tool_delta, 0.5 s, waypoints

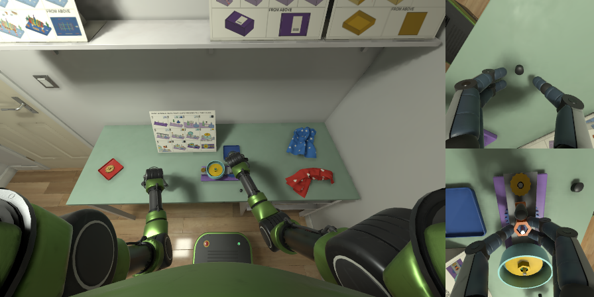R 60 916 440, -1 100 0, 5 0 -100, 19, tips 0 -17 145, 12 20 146, -12 19 146. L -376 948 358, 0 100 0, -65 0 76, 43, tips 0 30 146, 12 -29 147, -12 -29 147. Base. Head 0 57. Camera 1795, 0 84 54, 100 0 0

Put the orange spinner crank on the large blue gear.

R500500501500500500485t500509496i500492497m500492497 L503500523500500500488t500492499i500507499m500507499 B500500500
